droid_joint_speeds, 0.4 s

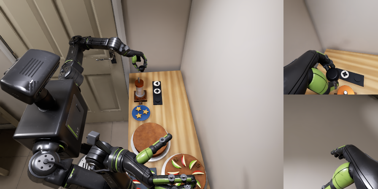R joints 58 14 -2 134 -11 -89 94, 487 -276 572, 94 30 17, 27 -94 20, 96, tips 15 -12 123, 21 106 124, 4 106 125, -13 107 122, -28 104 102. L joints 114 100 -99 130 68 -70 78, 405 394 249, 26 -33 -91, -80 -60 -1, 30, tips 15 -24 124, 24 -70 125, 6 -69 125, -10 -43 56, -22 -42 51. Torso joints 466. Base. Camera 416 -413 992, -2 62 -78, 100 -3 -5

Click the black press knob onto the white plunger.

[0.00, 0.00, 0.00, 0.00, 0.00, 0.00, 0.00, 0.00, 0.000, 0.000, 0.000, 0.000, 0.000, 0.000, 0.000, 0.000, 0.000, 0.000, 0.000, 0.000, 0.000, 0.000, 0.000, -0.01, 0.01, 0.05, 0.21, -0.03, -0.11, 0.18, 0.84, 0.000, 0.000, 0.000, 0.000, 0.000, 0.000, 0.000, 0.000, 0.000, 0.000, 0.000, 0.000, 0.000, 0.000, 0.000, 0.000, 0.000, 0.000, 0.000]
